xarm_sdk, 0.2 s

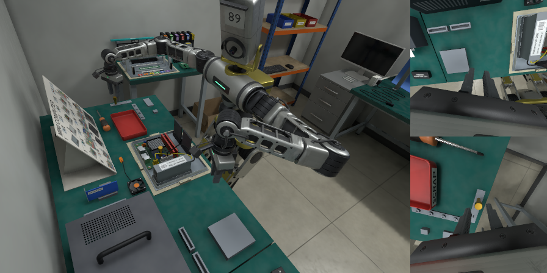R 438 -497 73, 0 0 -100, 50 -86 0, 34. L 340 330 219, 0 0 -100, -34 -94 0, 21. Base. Camera 677 675 777, -47 -60 -64, -84 52 13
right.set_servo_cartesian([437.5, -496.8, 73.2, -179.8, -0.1, 30.1])
right.set_gripper_position(266)
left.set_servo_cartesian([340.0, 330.3, 218.6, 179.9, -0.3, -19.8])
left.set_gripper_position(160)
base.move(0.0, 0.0, 0.0)

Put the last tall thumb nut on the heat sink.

right.set_servo_cartesian([438.6, -495.1, 56.9, -179.9, -0.1, 30.1])
left.set_servo_cartesian([340.2, 330.2, 218.6, 179.9, -0.3, -19.8])
